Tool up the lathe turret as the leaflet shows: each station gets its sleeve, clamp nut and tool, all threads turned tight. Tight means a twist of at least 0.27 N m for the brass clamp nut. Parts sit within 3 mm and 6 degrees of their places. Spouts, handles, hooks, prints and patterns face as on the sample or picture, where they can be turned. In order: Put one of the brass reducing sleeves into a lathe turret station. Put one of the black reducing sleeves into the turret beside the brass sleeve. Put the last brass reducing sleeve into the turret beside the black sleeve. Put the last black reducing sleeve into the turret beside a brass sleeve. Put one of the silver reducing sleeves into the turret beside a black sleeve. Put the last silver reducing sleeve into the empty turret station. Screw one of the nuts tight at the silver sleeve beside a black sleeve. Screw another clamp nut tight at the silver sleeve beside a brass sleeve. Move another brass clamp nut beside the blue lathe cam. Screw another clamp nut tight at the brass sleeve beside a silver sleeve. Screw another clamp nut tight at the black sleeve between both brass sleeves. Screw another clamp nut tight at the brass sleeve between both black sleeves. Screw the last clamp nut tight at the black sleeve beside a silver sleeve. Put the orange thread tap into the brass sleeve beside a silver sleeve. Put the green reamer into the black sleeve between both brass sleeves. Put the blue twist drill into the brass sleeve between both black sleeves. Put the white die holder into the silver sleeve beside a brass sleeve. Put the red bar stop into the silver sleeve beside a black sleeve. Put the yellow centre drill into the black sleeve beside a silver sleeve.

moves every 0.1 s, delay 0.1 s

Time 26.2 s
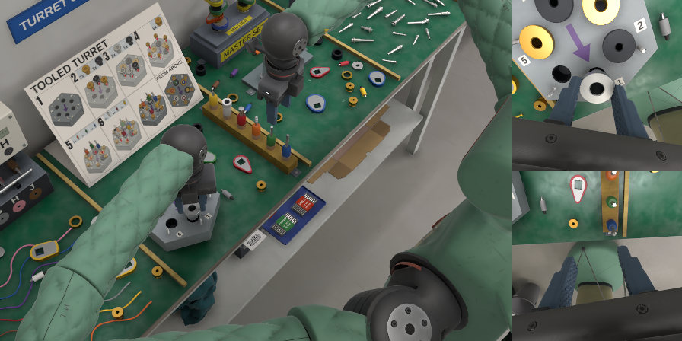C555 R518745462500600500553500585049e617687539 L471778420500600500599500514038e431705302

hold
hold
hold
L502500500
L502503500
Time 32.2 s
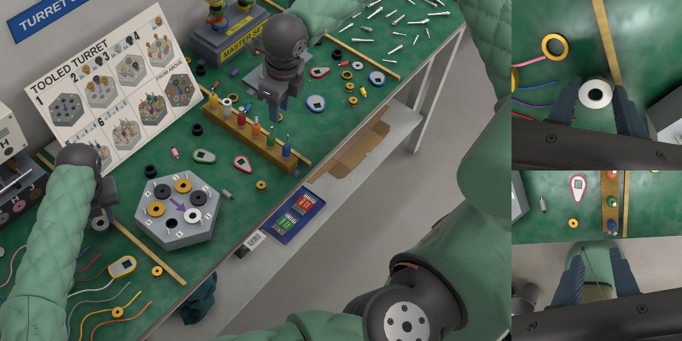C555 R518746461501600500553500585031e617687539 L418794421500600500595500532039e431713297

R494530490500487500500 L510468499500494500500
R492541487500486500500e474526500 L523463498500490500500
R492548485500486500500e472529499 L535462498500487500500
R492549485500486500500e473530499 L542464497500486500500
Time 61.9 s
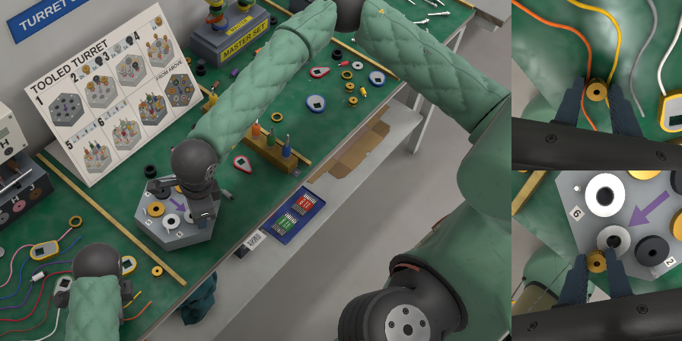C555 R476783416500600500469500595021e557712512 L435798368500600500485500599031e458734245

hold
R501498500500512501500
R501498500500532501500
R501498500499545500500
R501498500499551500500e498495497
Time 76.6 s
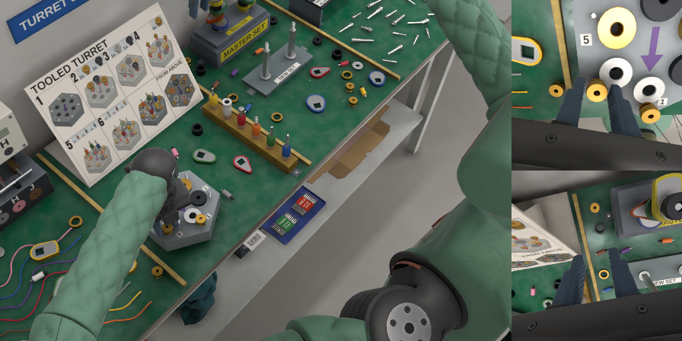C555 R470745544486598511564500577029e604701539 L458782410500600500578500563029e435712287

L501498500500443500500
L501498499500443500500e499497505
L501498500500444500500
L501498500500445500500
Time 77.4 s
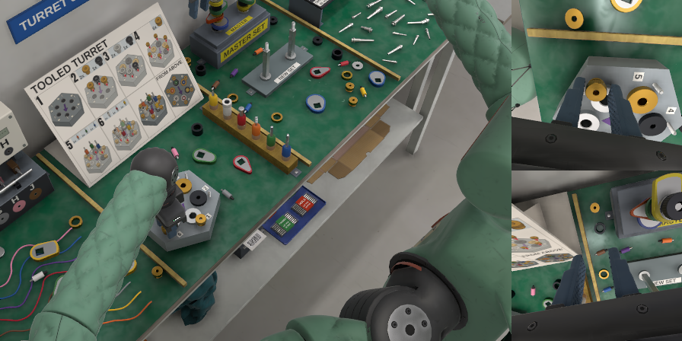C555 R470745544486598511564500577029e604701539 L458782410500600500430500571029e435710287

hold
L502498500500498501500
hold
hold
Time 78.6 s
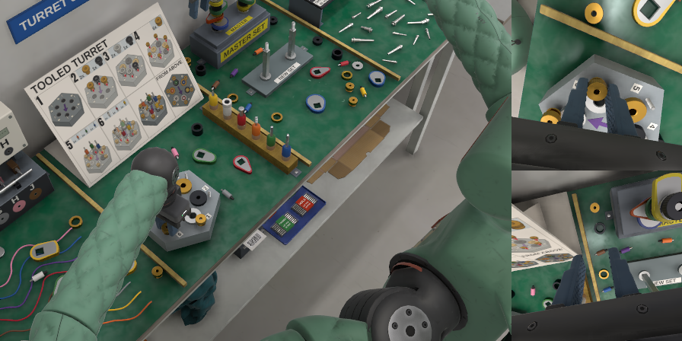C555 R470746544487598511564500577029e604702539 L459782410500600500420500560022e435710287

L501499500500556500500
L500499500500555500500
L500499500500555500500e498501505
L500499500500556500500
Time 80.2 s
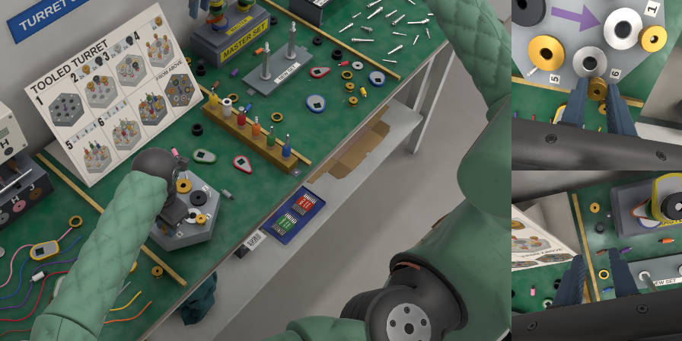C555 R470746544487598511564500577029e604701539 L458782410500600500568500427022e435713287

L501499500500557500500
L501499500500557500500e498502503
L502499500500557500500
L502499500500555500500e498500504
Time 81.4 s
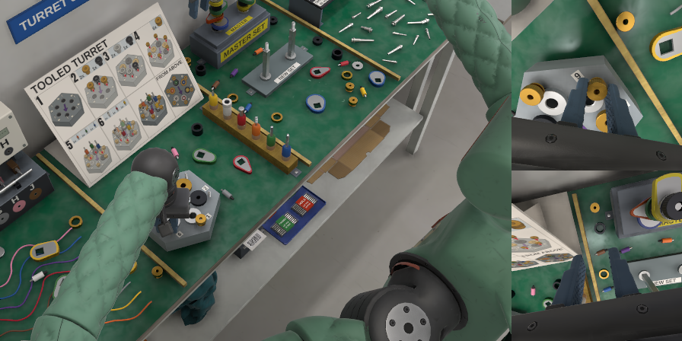C555 R470745544486598511564500577029e604701539 L458783410500600500400500504022e435713287

hold
L501499500500499500510
L501499500500499500507
hold
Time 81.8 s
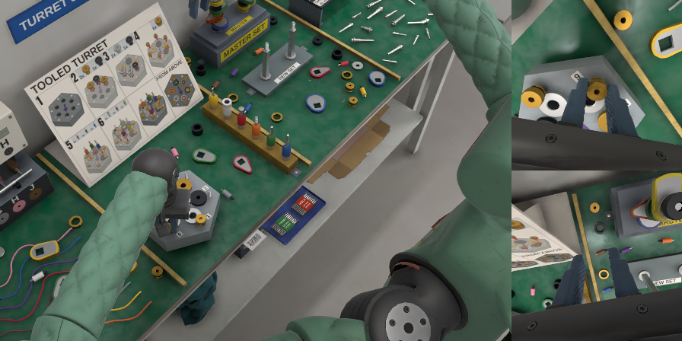C555 R470746544487598511564500577029e604702539 L458783410500600500400500506022e435713287

hold
L501498499500496500500
L501498499500477500500
L502498500500456500500
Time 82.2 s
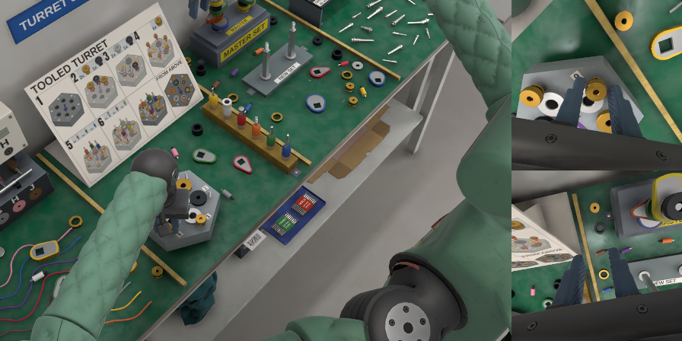C555 R470746544487598511564500577029e604701539 L458783410500600500400500499029e435714287

L502498500500446500500e498499505
L501498500500444500500
L501498500500444500500e499496506
L501499500500444500500
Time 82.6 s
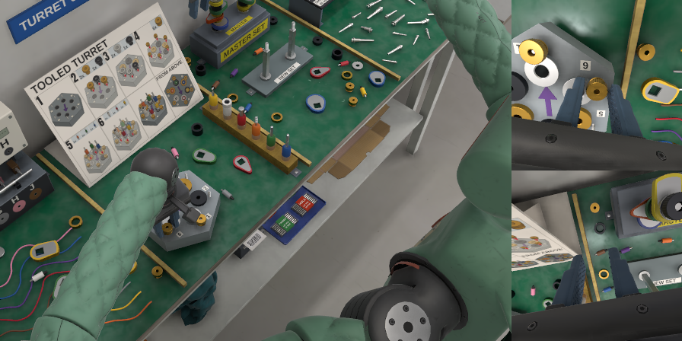C555 R470746544487598511564500577029e604701539 L458783410500600500439500421029e435713287

L501498500500445500500
L501498500500444500500e498498506
L501499500499444500500
L502498500500443500500
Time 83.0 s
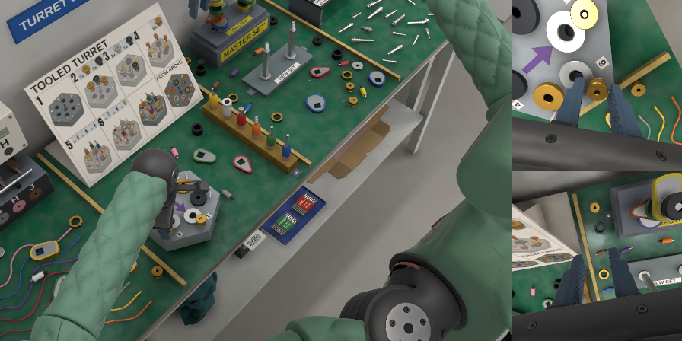C555 R470745544487598511564500577029e604701539 L458783410500600500506500400029e435713287

L502499500500444500500e499498506
L501498500500445500500
L501498500500445500500
L501498499500445500500e498499504
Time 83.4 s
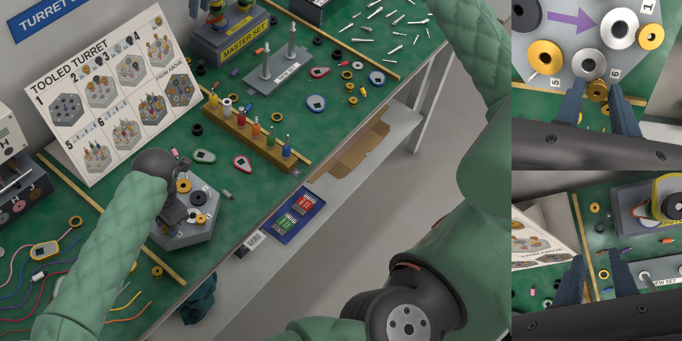C555 R470746544487598511564500577029e604702539 L458783410500600500578500437029e435712287

L501498499500444500500
L501498500500444500500e499496506
L501500500500444500500
L501498501500445500500
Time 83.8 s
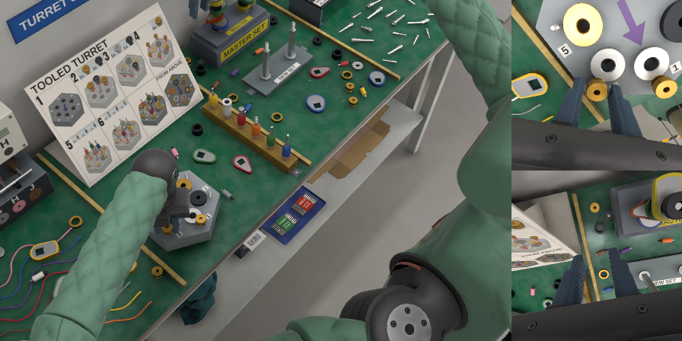C555 R470746544487599511564500577029e604702539 L458783410500600500597500526029e435712287

L502498500500445500500e498498506
L502498500500445500500
L501498500500444500500e498498505
L501499500500444500500
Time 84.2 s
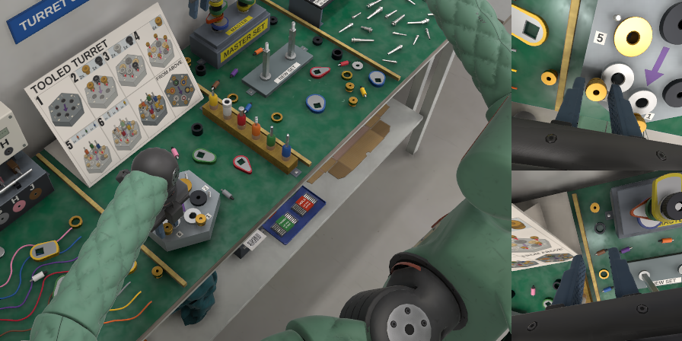C555 R470746544487598511564500577029e604701539 L458783410500600500547500588029e435711287

L501498500500444500500e498499504
L501499500500444500500
L501498500500444500500e499496506
L502498499500445500500
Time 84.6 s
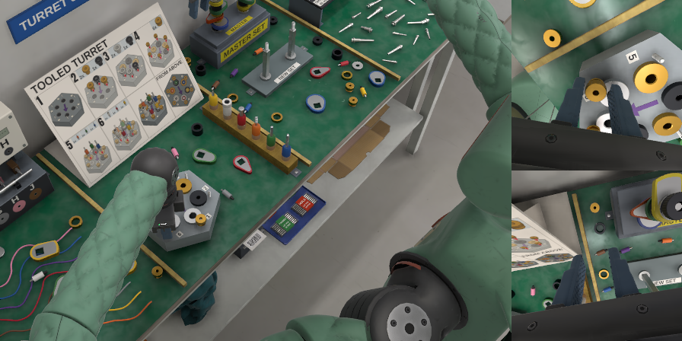C555 R470746544487598511564500577029e604701539 L458783410500600500476500597029e435711287

L501497500500444500500
L501498500500447500500e498499504
L501499500500467500500
hold
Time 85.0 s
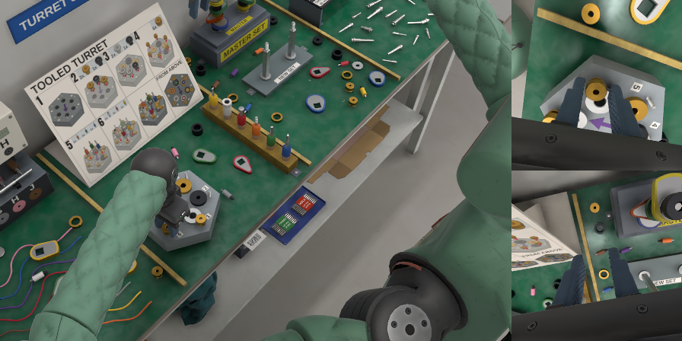C555 R470746544487598511564500577029e604701539 L458783410501600500415501552029e435711287

hold
hold
L501498500500500501471
hold
hold
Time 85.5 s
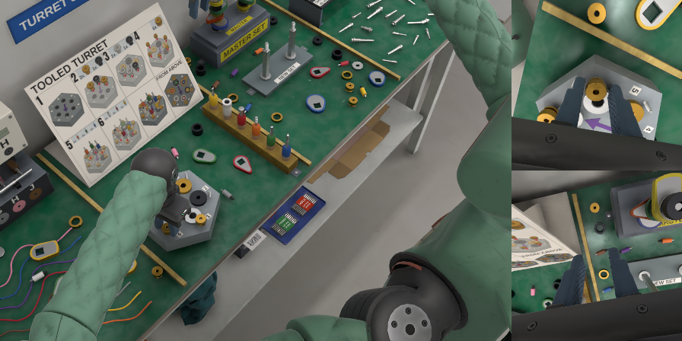C555 R470746544487598511564500577029e604701539 L458783410500600500413500549029e435710287

hold
L501498500500504500500
L501498500500523500500
L501498500500544500500e498501503
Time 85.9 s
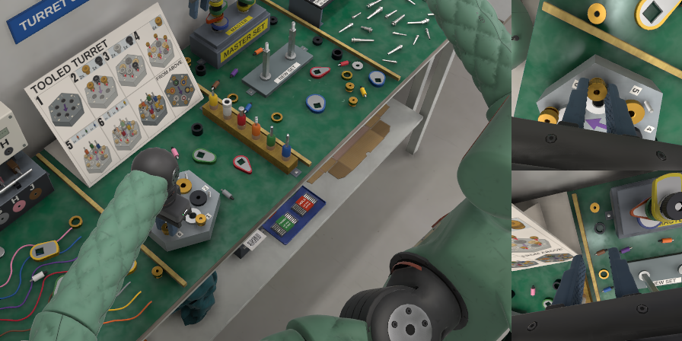C555 R470746544487598511564500577029e604701539 L458783410500600500414500551021e435710287

L501498500500554500500
L501498500500556500500e498500504
L501498500500555500500
L501499500500557500500e498500504
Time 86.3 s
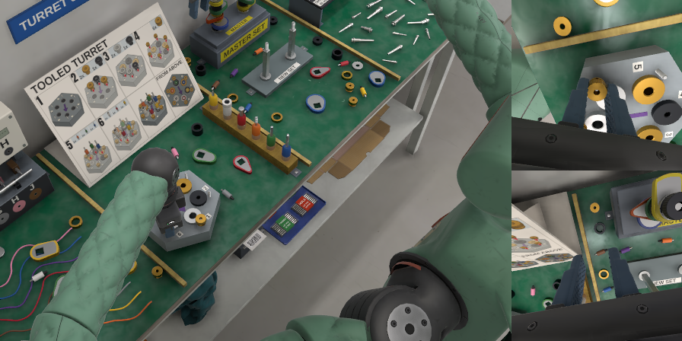C555 R470746544487598511564500577029e604701539 L459783410500600500469500595021e435711287

L501499500500557500500
L501499500500556500500e498501504
L501499500500556500500
L501499500500556500500e498501504
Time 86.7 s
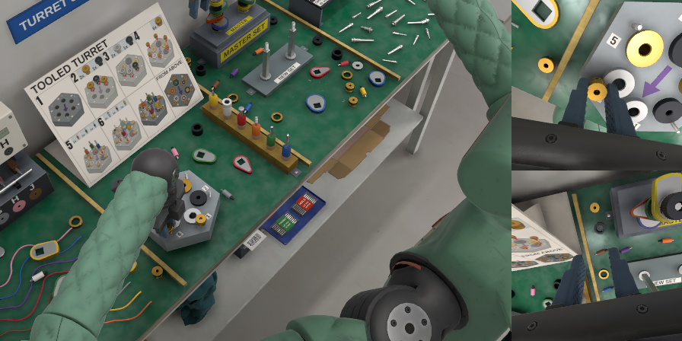C555 R470746544487598511564500577029e604701539 L459783410500600500549500587021e435711287

L501499500500556500500
L501499500500556500500e499498506
L501499500500555500500
L501499500500556500500
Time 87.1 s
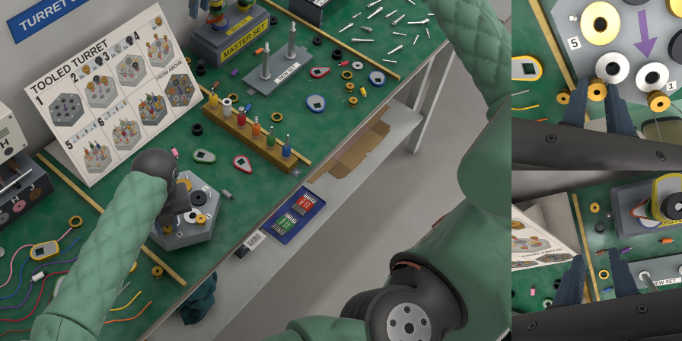C555 R470746544487598511564500577029e604701539 L458783410500600500598500521021e435712287

L501499500500556500500e498500506
L501499500500556500500
L501499501500557500500
L501499500500555500500e498501505
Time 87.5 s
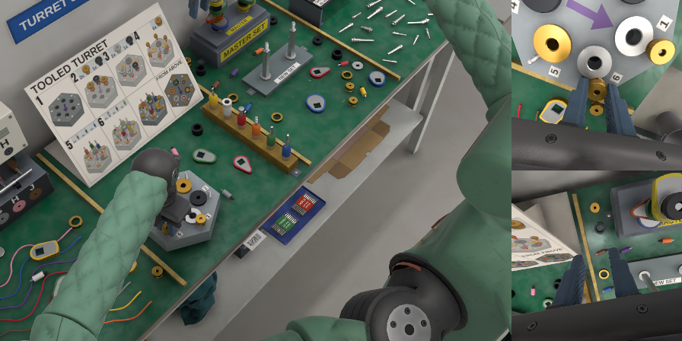C555 R470746544486598511564500577029e604702539 L458783410500600500581500442021e435712287

L501499500500555500500
L501499500500556500500
L501499500500556500500e498501504
L501499500500556500500
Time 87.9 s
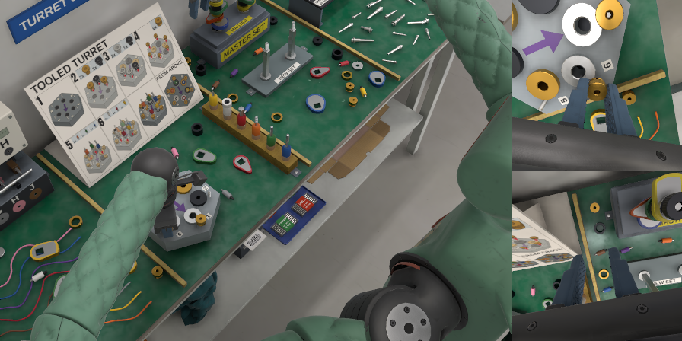C555 R470746544487598511564500577029e604702539 L458783410500600500512500401021e435713287

L501499500500555500500e498500504
L501499500500556500500
L501499500500556500500e498502503
L501499500500555500500
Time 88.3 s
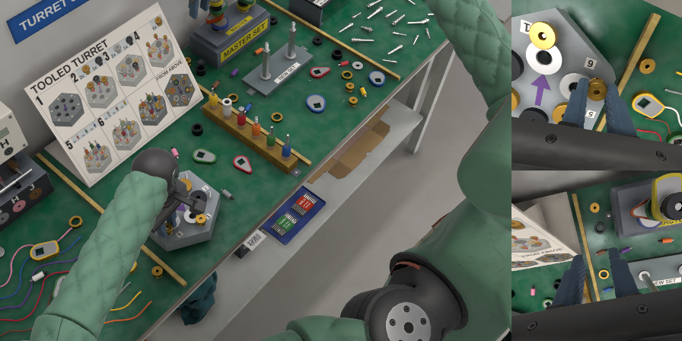C555 R470746544486598511564500577029e604701539 L458783410500600500434500424021e434713287

L501499500500556500500e498501504
L501499500500552500500
L501499500500533500500
hold
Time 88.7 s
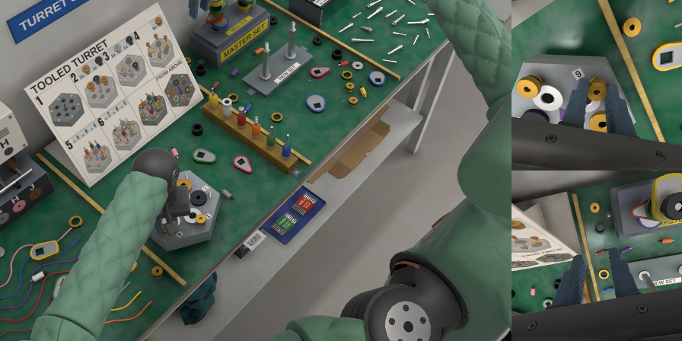C555 R470745544486598511564500577029e604701539 L458783410500600500400500496021e434714287

hold
hold
L501499500500500500510
L501499500500500500508
hold
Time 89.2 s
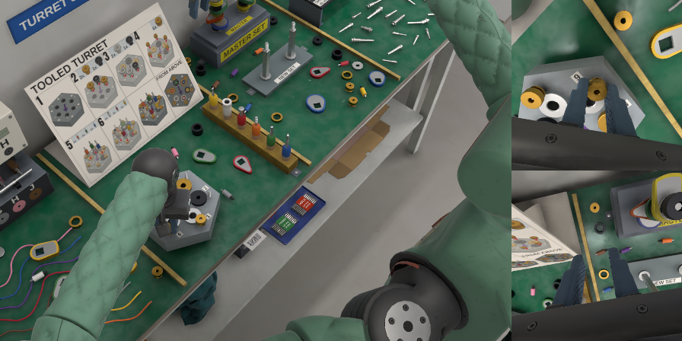C555 R470746544487598511564500577029e604701539 L458783410500600500400500506021e434714287

hold
R500506502 L501498500500487500500e499496505
R496519505500501500500 L501498500500465500500
R493529507 L501498500500450500500
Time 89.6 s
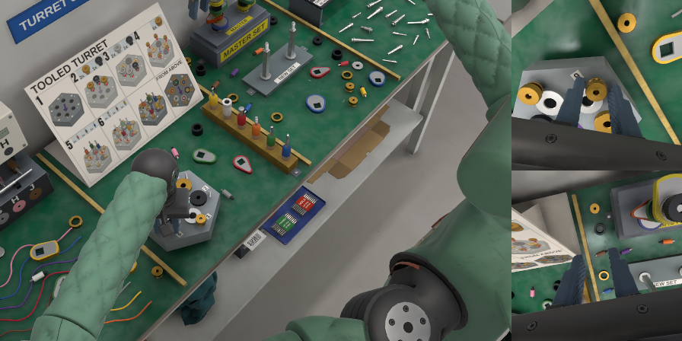C555 R470748544486598511564500576029e604702539 L458783410500600500400500492029e434714287

R492533508 L501498500500445500500e498500504
R493533508 L502498499500444500500
R493532508500501500500 L502498500500444500500e499496506
R493531508 L502499500500444500500
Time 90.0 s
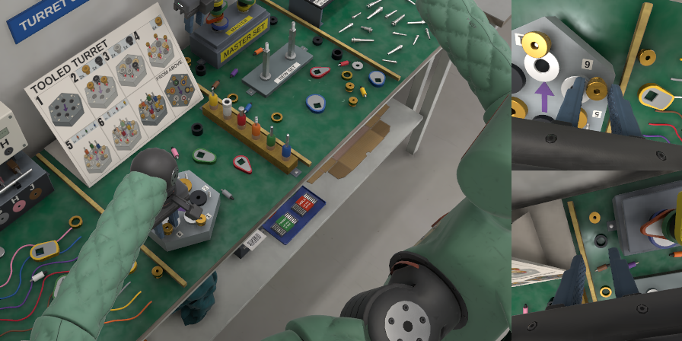C555 R466763548487599511565500576029e601709539 L458783410500600500438500422029e434714287

R492531508 L501498500500444500500
R493528507501501501500 L501498500500443500500e498499505
R496523505 L501498500499444500500
R498518503 L502498500499444500500e498496507
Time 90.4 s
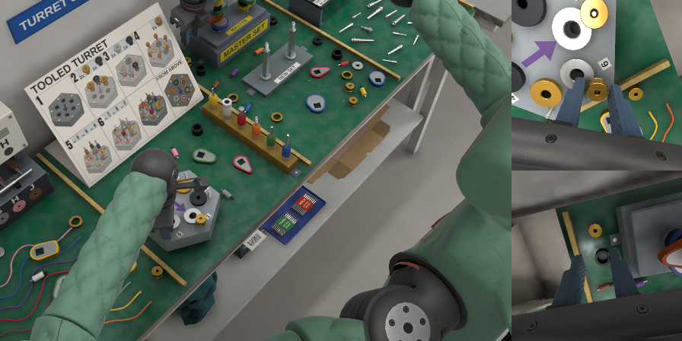C555 R462776551487599511566500575029e597716539 L458783410500600500516500401029e435713287

R498516503 L502499499500444500500
R497516503 L501498500500445501500
R497516503 L501498500500444500500e498499505
R497517503 L501499500500443500500
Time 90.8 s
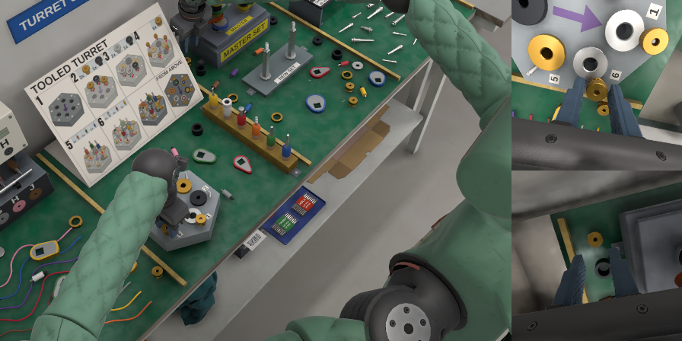C555 R460784553487598512566500575029e595720538 L458783410500600500584500445029e435713287

R497516503 L501498500500444500500e498498504
R498513502 L501499500500445500500
L501498500500444500500e499496507
L502499499500444500500
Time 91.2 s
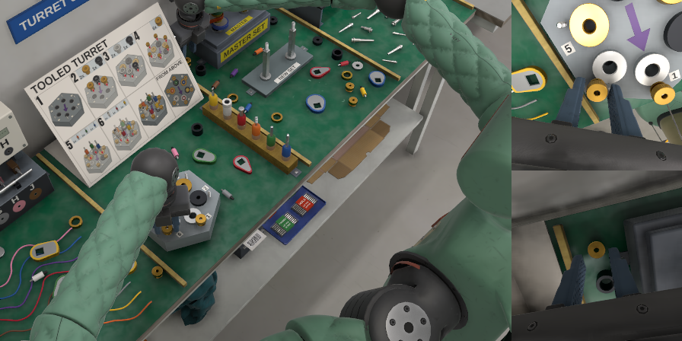C555 R459790554487598511566500575029e593724538 L458783410500600500597500525029e435712287

L502497500500443500500
L501498500500445500500e498498506
L501498500500445500500
L501498500500443500500
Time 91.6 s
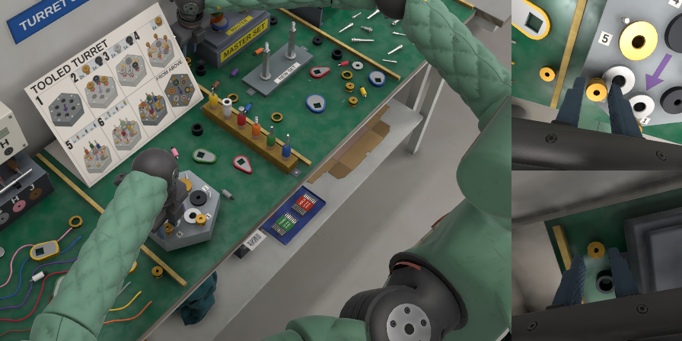C555 R459790554487598512566500575029e593724538 L458783410500600500546500589029e435711287

L501499500500445500500e499498506
L501498500500445500500
L501498500500444500500
L501498500500444500500e498498505
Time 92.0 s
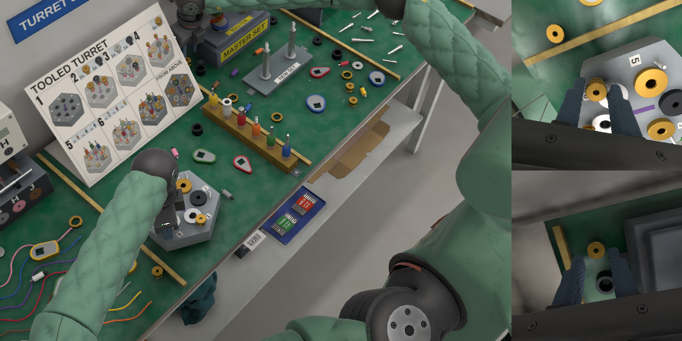C555 R459790554487598512566500575029e593725538 L458783410500600500457500590029e435711287

L501499500500443501500
L501498500500457501500
L502499499500479500500
hold
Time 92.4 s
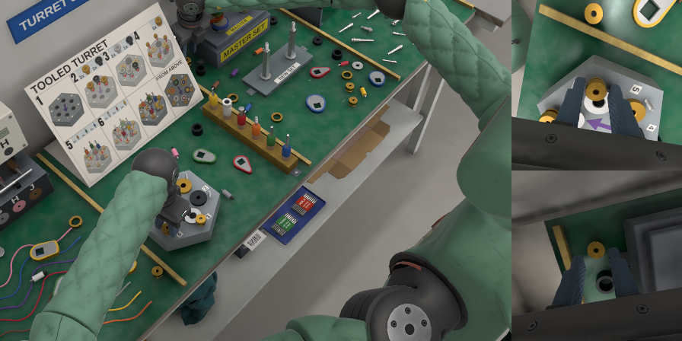C555 R459790554487598512566500575029e593724538 L458783410500600500413500549029e435711287

L501498500
hold
hold
L502499500500500500471
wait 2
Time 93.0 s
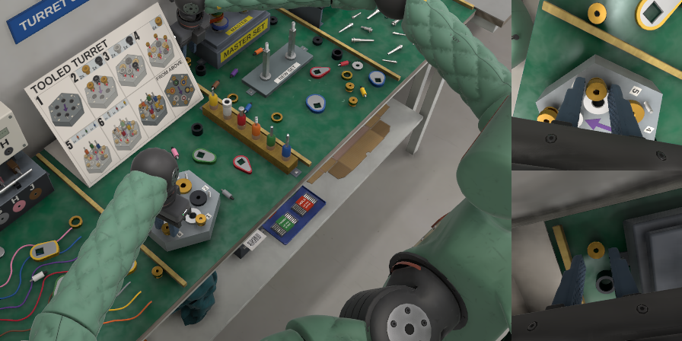C555 R459790554487598512566500575029e593724538 L458783410500600500413500549029e435711287

L501498500
R501499500 L501498500500504500500
R500503501 L501498500500522500500e499496506
R499508501 L501498500500542500500
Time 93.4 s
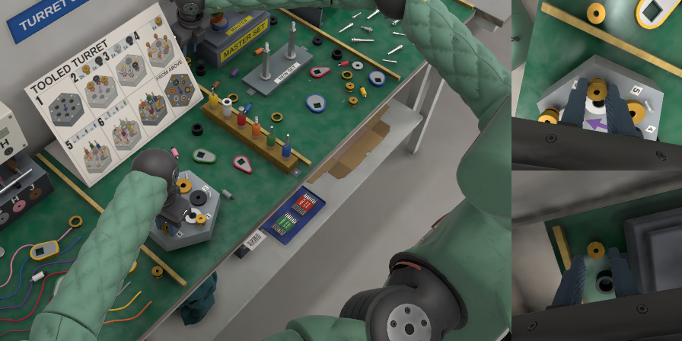C555 R459790554487598512566500575029e593724538 L459783410500600500416500554022e435711287

R499511501 L501498500500552500500
R499510500 L501498500500554500500e498500505
R500511499 L501498500500554500500
R501511500 L501498500500554500500
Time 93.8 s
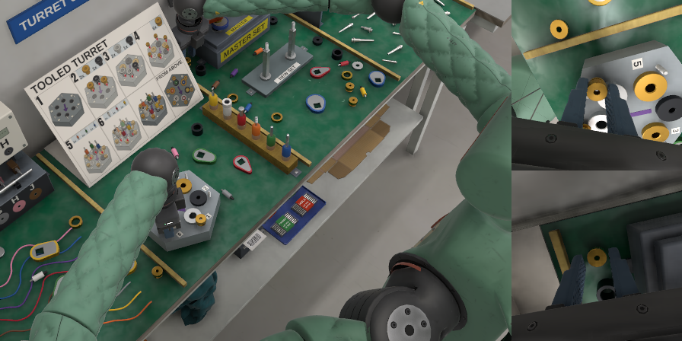C555 R458795554487598512566500575029e591727537 L459783410500600500477500597022e435711287

R501507500 L500498500500554500500e498500505
L500498500500554500500
L500498500500554500500
L501498500500553500500e498501505
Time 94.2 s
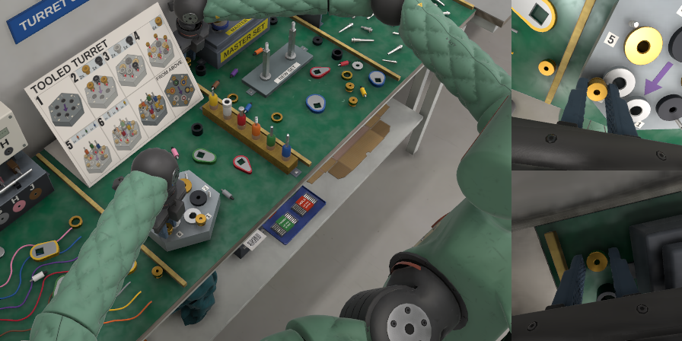C555 R458798554487598512566500575029e591728537 L459783410500600500554500584022e435711287

L501498501500554500500
L501498501500554500500e498499505
L501498501501554500500
L501498501500553500500
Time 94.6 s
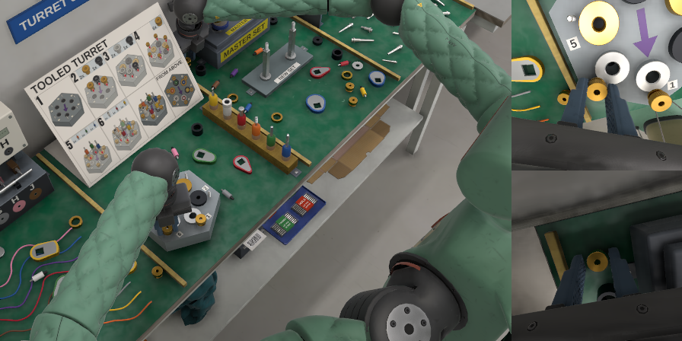C555 R458798554487598512566500575029e591729537 L458783410500600499598500520022e435712287

L501498500500555500500e498502503
L501498501500554500500
L501498500500554500500e498500503
L501499500500555500500
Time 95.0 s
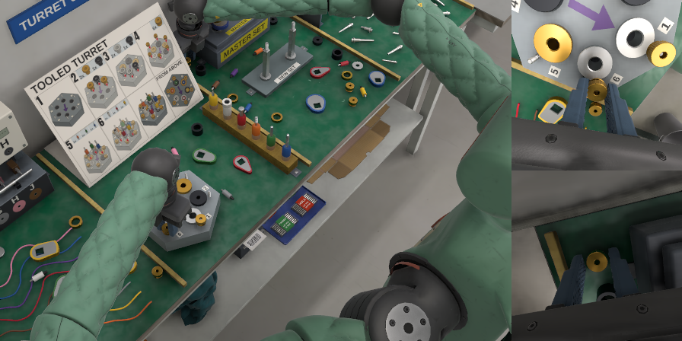C555 R458798554487598512566500575029e591729537 L459783410500600500583500445022e435713287

L501499500500556500500e498501504
L501499500500556500500
L501498500500554500500e498501504
L501498500501554500500
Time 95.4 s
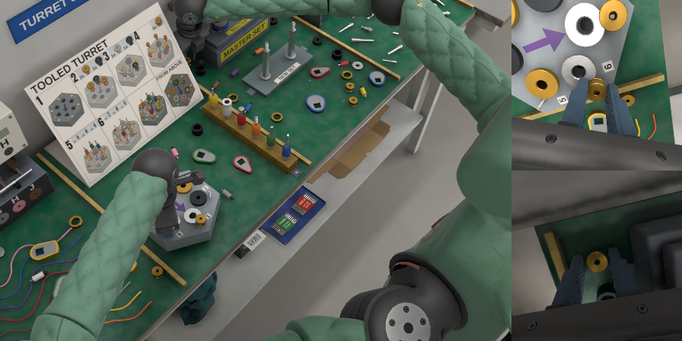C555 R458798554487598512566500575029e591729537 L458783410500600499519499402022e434713287

L501498500501557500500e499500503
L501499500500555500500
L501499500500555500500e498501505
L501499500500551500500
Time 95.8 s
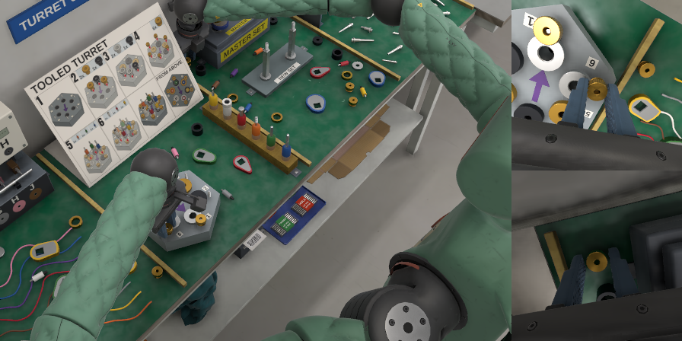C555 R458798554487598512566500575029e591729537 L458783410500600500442500418022e435713287

L502499500500534501500
L502499499500514500500
hold
L501499500500500500500
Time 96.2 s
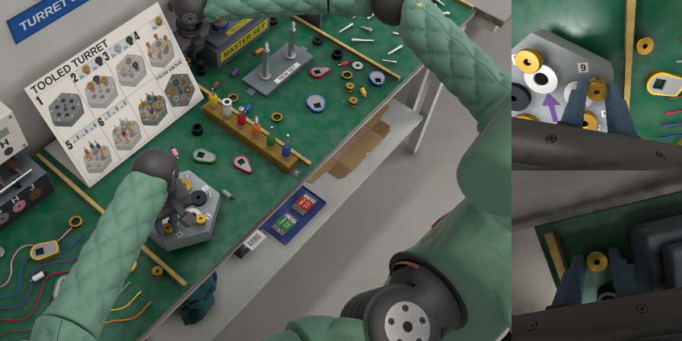C555 R458798554487598512566500575029e591728537 L458783410500600500415500448022e434714287

L501499500500503500500
L501499500500519500500e499497506
Re492504496 L501499500500533500500
L501498500500525500500
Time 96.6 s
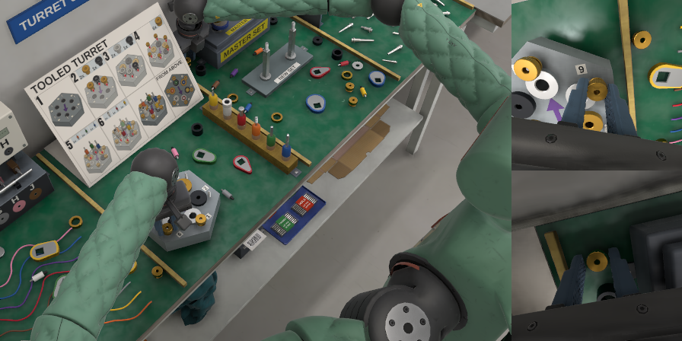C555 R458798554487598511566500575029e591729537 L458783410500600500404500471021e435713287

L501498500500511500500
hold
hold
R501499500500500500471 L501498499500502501510
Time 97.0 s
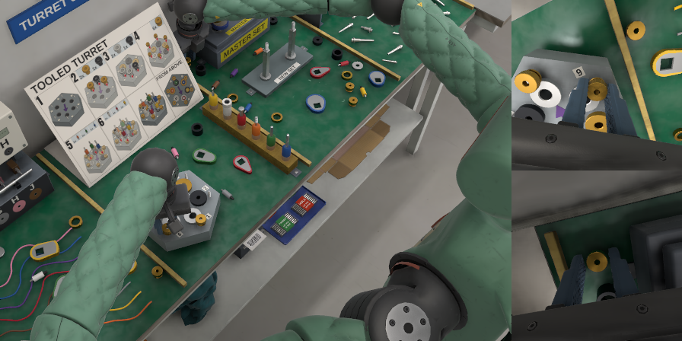C555 R458798554487598512566500575029e591728537 L458783410500600500402500478021e435713287

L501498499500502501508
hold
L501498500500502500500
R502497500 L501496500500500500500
